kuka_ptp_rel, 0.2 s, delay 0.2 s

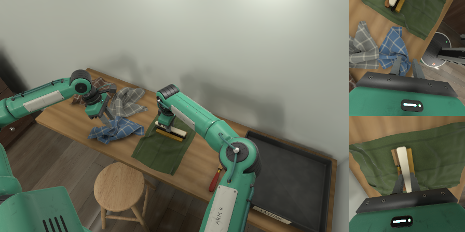R joints 101 -1 -110 66 -72 76 -28, 652 87 52, 1 -1 -100, -100 -2 -1, 19. L joints 79 66 -70 111 103 -86 -25, 528 299 122, 1 -35 -94, -94 -33 11, 31. Torso joints 579. Base. Camera 133 -191 927, 53 26 -80, 44 -90 0

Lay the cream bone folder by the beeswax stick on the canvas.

R: PTP_REL {A1 -0.37, A2 0.21, A3 -0.31, A4 1.01, A5 -0.49, A6 -0.69, A7 0.80}
R: GRIP(14.4)
